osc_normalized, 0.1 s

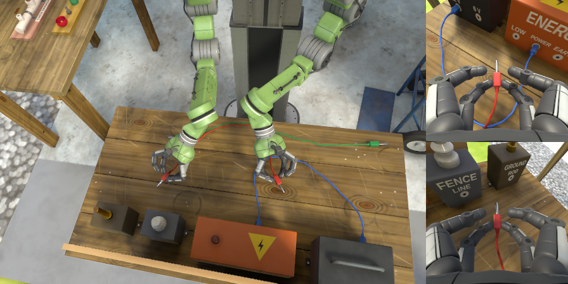R 559 -264 100, 60 -49 -63, -51 -84 17, 32, tips 18 -24 131, 18 24 131, -18 14 147, -18 -13 147. L 520 102 99, 62 35 -70, 51 -86 2, 31, tips 18 24 131, 18 -24 130, -18 -13 148, -18 14 148. Base. Camera 844 59 1041, -40 -18 -90, -17 98 -12

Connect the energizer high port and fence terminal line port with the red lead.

[0.021, 0.023, -0.013, -0.007, 0.009, 0.101, 0.50, 0.000, 0.000, 0.000, 0.000, 0.000, 0.000, 0.000, 0.000, 0.000, 0.000, 0.000, 0.000, 0.045, -0.133, -0.007, 0.000, -0.019, -0.106, 0.50, 0.000, 0.000, 0.000, 0.000, 0.000, 0.000, 0.000, 0.000, 0.000, 0.000, 0.000, 0.000, 0.000, 0.000, 0.000]
